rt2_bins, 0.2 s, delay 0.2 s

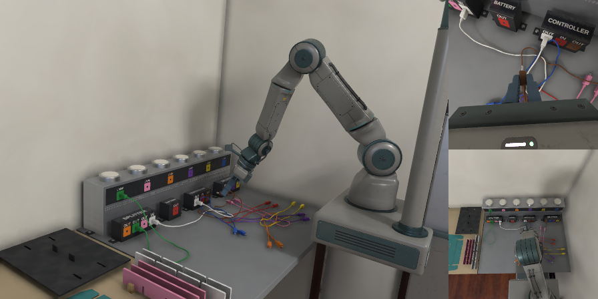R 552 103 114, 45 23 -86, 44 -90 -1, 12. Camera -154 1229 573, 53 -82 -22, -83 -55 8

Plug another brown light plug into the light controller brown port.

0 142 107 107 127 127 102 255
